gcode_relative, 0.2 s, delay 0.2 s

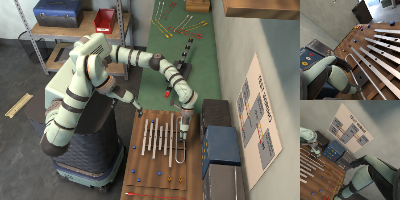R 483 -265 455, 0 0 -100, 100 0 0, 81, tips 13 -10 103, 18 89 104, 3 90 105. L 665 -46 61, 0 0 -100, -21 98 0, 48, tips 13 -9 105, 18 -70 106, 4 -70 106. Base. Camera 726 -758 1134, -20 62 -76, 95 30 -1

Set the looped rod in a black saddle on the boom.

T2 G91 G1 X0.0 Y0.2 Z-11.1 A0.0 B0.0 C0.0 S48.7
